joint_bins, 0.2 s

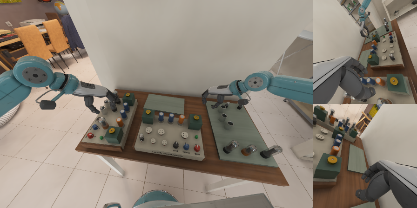R joints 102 73 -109 102 99 -39 -15, 504 -333 137, 1 2 -100, 79 62 2, 33, tips 15 23 124, 21 71 126, 4 71 125. L joints 70 53 -53 113 88 -73 -11, 460 175 215, 1 1 -100, -43 90 0, 45, tips 15 -17 124, 21 -77 125, 4 -77 125. Torso joints 316. Base. Head -6 47. Camera 145 -9 551, 68 -7 -73, -11 -99 0

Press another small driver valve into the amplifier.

126 131 127 120 111 133 156 89 128 128 128 128 128 128 128 128 128 128 128 128 128 128 128 128 119 128 128 128 128 128 128 128 128 128 128 128 128 128 128 128
